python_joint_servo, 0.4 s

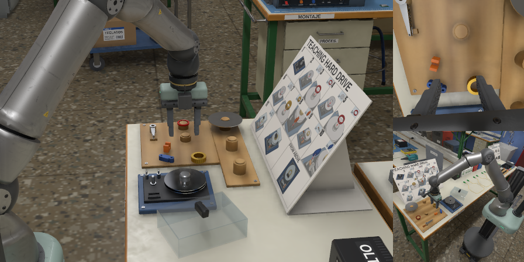R joints 53 37 17 91 -13 54 -33, 461 -374 68, -1 0 -100, 1 -100 0, 52. Torso joints 511. Camera -778 -271 712, 88 -10 -46, -11 -99 0
arm.servo_j([0.928, 0.646, 0.289, 1.591, -0.218, 0.940, -0.569])
arm.gripper.move(0.052)
torso.move(0.511)

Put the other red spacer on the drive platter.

arm.servo_j([0.788, 0.839, 0.272, 1.230, -0.228, 1.102, -0.504])
